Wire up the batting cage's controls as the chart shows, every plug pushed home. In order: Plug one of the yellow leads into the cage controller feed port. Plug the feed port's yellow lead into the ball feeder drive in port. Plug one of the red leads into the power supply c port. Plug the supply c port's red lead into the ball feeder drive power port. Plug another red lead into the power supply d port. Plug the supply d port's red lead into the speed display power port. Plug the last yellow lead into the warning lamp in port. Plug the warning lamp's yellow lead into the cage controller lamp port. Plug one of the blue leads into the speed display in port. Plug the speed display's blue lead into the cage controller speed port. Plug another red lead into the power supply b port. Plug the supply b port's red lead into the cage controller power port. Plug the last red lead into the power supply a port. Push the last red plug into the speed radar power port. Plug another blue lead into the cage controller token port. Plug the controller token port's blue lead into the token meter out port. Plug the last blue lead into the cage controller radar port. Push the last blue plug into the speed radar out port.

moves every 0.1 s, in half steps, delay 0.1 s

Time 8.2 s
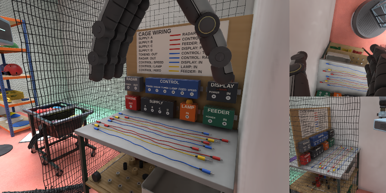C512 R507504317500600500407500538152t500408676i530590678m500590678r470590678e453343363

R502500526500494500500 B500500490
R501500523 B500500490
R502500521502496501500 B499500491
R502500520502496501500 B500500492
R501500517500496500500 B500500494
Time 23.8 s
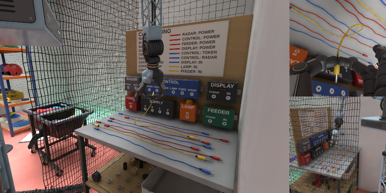C512 R513552467502596526401498512000t500488658i530596676m500508661r470596676e498374418

R567490473489526501500e563514419
R579492475487532502500e565524420
R590496493486534504500e560536435
R593504519486536506500e552552462
R584508541488528505500
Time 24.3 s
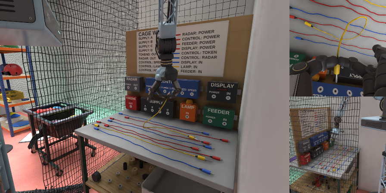C512 R533550463506599515408500538000t500488658i530595676m500508661r470595676e515379398

R570508551493518502500
R555504551498508499500
R540502546
R525500535
R509500518
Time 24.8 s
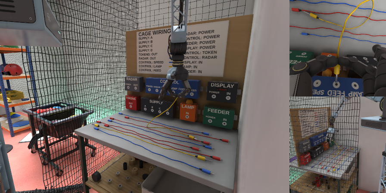C512 R548551475505599509413499549000t500488658i530595676m500508661r470595677e522392398

hold
hold
R500500500i500502499r500502499
Ri500512494r500512494
hold
